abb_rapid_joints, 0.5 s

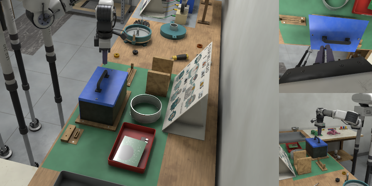R joints -62 107 79 126 70 88 -96, 613 -30 236, 0 -1 -100, 52 -86 1, 8. Torso joints 642. Base. Camera 1191 -965 967, -30 71 -64, 90 44 7
MoveAbsJ [-61.9,107.0,78.8,125.8,69.7,88.1,-96.5], vmax, fine, tool0;
g_MoveTo 8.0;
Set_torso [642.5];
Set_base [0.0,0.0,0.0];

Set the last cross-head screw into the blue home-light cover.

MoveAbsJ [-70.4,107.6,86.4,127.2,73.8,82.0,-122.4], vmax, fine, tool0;
g_MoveTo 0.0;
Set_base [-0.1,0.0,0.0];
